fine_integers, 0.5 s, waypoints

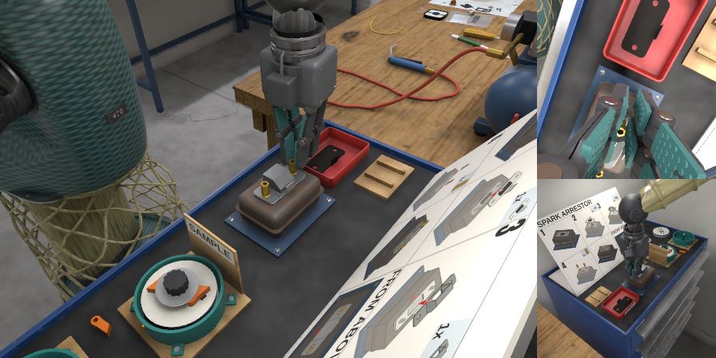R 706 -106 90, 1 1 -100, 100 -9 1, 9. Camera 894 -517 438, -38 64 -67, 88 46 -5
70621,-10585,8962,-23134,-21183,-212,920

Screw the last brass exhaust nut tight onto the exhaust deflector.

72094,-11456,8938,-29768,-9920,-208,33
